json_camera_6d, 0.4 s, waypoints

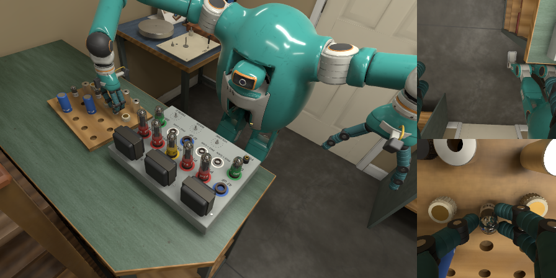R -352 -122 883, -11 68 72, 78 51 -36, 17, tips 0 -17 145, 12 17 147, -12 19 147. L 333 50 521, -11 68 73, -79 -51 35, 126, tips 0 75 145, 12 -74 147, -12 -74 147. Base. Camera 650, 11 -68 -73
{"right": {"position": [-0.352, -0.122, 0.883], "rotation": [0.611, -0.529, 0.589, 0.784, 0.506, -0.359], "gripper": 0.017, "thumb": [0.000, -0.017, 0.145], "index": [0.012, 0.017, 0.147], "middle": [-0.012, 0.019, 0.147]}, "left": {"position": [0.333, 0.050, 0.521], "rotation": [-0.607, 0.537, -0.587, -0.788, -0.505, 0.353], "gripper": 0.126, "thumb": [0.000, 0.075, 0.145], "index": [0.012, -0.074, 0.147], "middle": [-0.012, -0.074, 0.147]}, "base": [0.000, 0.000, 0.000]}

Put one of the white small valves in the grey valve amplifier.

{"right": {"position": [-0.352, -0.122, 0.883], "rotation": [0.611, -0.528, 0.590, 0.784, 0.506, -0.359], "gripper": 0.012, "thumb": [0.000, -0.016, 0.146], "index": [0.012, 0.015, 0.146], "middle": [-0.012, 0.012, 0.147]}, "left": {"position": [0.333, 0.050, 0.521], "rotation": [-0.607, 0.537, -0.587, -0.788, -0.505, 0.353], "gripper": 0.126, "thumb": [0.000, 0.075, 0.145], "index": [0.012, -0.074, 0.147], "middle": [-0.012, -0.074, 0.147]}, "base": [0.000, 0.000, 0.000]}
